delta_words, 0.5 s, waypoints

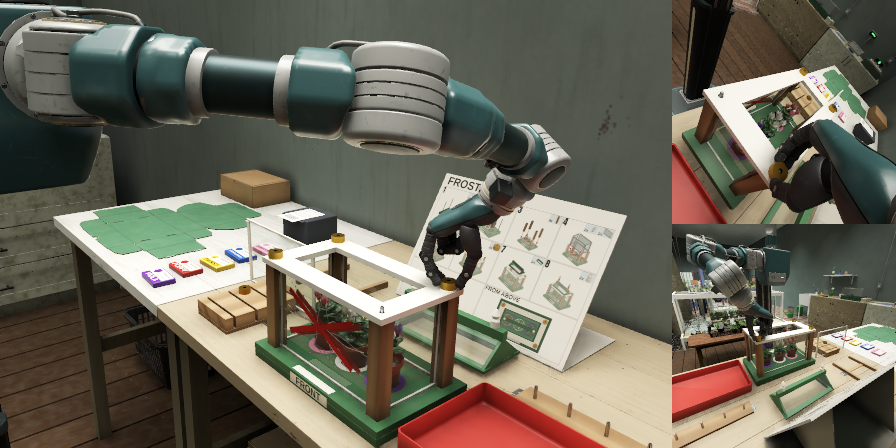R 179 353 840, 1 100 1, -87 0 49, 18, tips 15 30 124, 23 64 125, 6 63 125, -10 40 63, -21 39 57. Base. Camera 565, 0 30 95, 100 -1 0

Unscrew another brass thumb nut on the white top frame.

R away 1 tipnear 1 ccw 65 close 16t501518494i499490497m499491497r500500495l500501496 B500500500
